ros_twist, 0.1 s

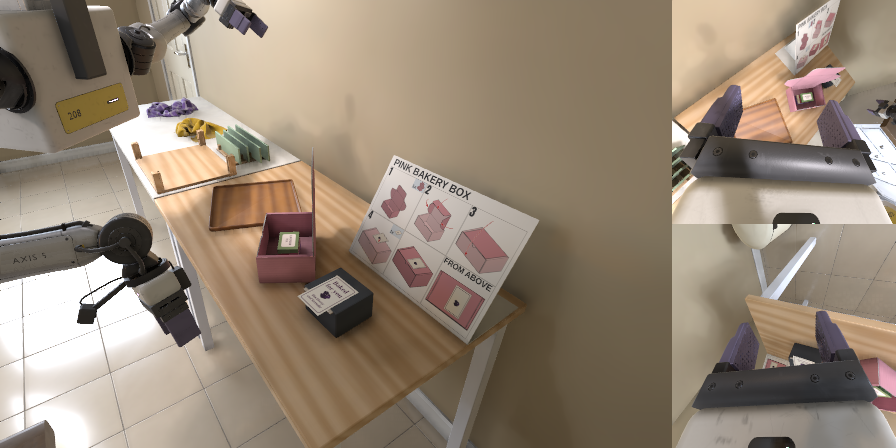R 514 -397 953, 40 -14 -91, -75 51 -41, 71. L 358 359 1333, 80 -15 -58, -6 -98 18, 94. Base. Camera 876 -779 1449, -20 82 -53, 97 24 0

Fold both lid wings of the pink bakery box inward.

right_twist: {linear: {x: 0.040, y: 0.090, z: 0.041}, angular: {x: 0.05, y: 0.19, z: 0.26}}
right_gripper: {position: 0.068}
left_twist: {linear: {x: 0.071, y: 0.007, z: -0.019}, angular: {x: -0.44, y: 0.34, z: 0.26}}
left_gripper: {position: 0.094}
cmd_vel: {linear: {x: 0.000, y: 0.000}, angular: {z: 0.00}}
